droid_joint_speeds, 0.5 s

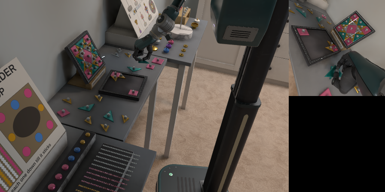R joints 62 84 -120 115 -21 -18 95, 351 -304 859, 5 3 -100, 93 37 6, 2, tips 18 34 106, 19 57 108, 6 45 65, -10 41 58, -22 42 52. Torso joints 827. Base. Camera 333 1042 1640, -1 -80 -60, -100 -5 8

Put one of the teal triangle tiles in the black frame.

[-0.14, -0.43, 0.03, 0.30, 0.31, -1.19, 0.41, 1.00, 0.000, 0.000, 0.000, 0.000, 0.000, 0.000, 0.000, 0.000, 0.000, 0.000, 0.000, 0.000, 0.000, 0.000, 0.000, 0.002, 0.000, 0.000, 0.000]
